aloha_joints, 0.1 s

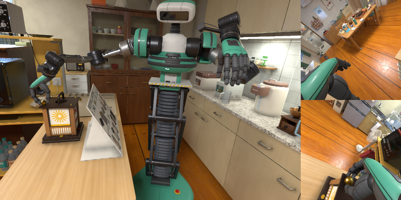R joints 12 68 -4 81 40 -88 74, 407 -627 1064, -4 15 -99, 13 -98 -16, 20, tips 14 29 124, 24 63 125, 6 64 125, -10 41 57, -22 41 52. L joints 62 33 -35 103 41 -103 37, 535 167 1268, 0 0 -100, -100 0 0, 96, tips 15 12 123, 21 -106 124, 4 -106 125, -13 -107 122, -28 -104 102. Torso joints 435. Base. Camera 1145 -35 1367, -95 -8 -32, -10 99 6
[1.074, 0.569, -0.614, 1.794, 0.716, -1.797, 0.653, 1.00, 0.015, 0.012, 0.123, 0.021, -0.106, 0.124, 0.004, -0.106, 0.125, -0.013, -0.107, 0.122, -0.028, -0.104, 0.102, 0.208, 1.185, -0.070, 1.415, 0.697, -1.536, 1.299, 0.20, 0.014, 0.029, 0.124, 0.024, 0.063, 0.125, 0.006, 0.064, 0.125, -0.010, 0.041, 0.057, -0.022, 0.041, 0.052, 0.435, 0.000, 0.000, 0.000]

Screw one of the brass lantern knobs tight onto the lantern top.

[1.074, 0.569, -0.613, 1.794, 0.716, -1.797, 0.653, 1.00, 0.015, 0.012, 0.123, 0.021, -0.106, 0.124, 0.004, -0.106, 0.125, -0.013, -0.107, 0.122, -0.028, -0.104, 0.102, 0.472, 1.043, -0.183, 1.257, 0.526, -1.808, 1.645, 0.05, 0.016, 0.039, 0.121, 0.023, 0.058, 0.124, 0.007, 0.060, 0.124, -0.010, 0.041, 0.057, -0.021, 0.042, 0.051, 0.435, 0.000, 0.000, 0.000]
